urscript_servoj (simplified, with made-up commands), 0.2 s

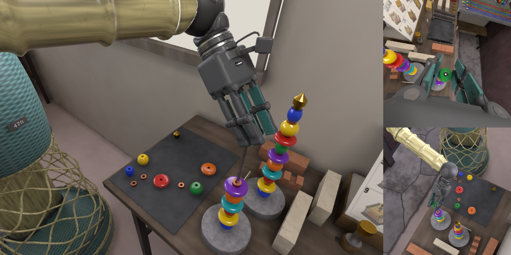R joints 122 17 71 83 80 85 -91, 912 -15 373, 59 -30 -75, -45 -90 1, 30. Torso joints 557. Camera 895 -329 605, -24 75 -61, 94 33 3
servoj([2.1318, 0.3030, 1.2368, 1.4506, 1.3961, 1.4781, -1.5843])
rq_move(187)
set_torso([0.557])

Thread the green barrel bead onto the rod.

servoj([2.1030, 0.3072, 1.2124, 1.4863, 1.3674, 1.4502, -1.5373])
rq_move(200)
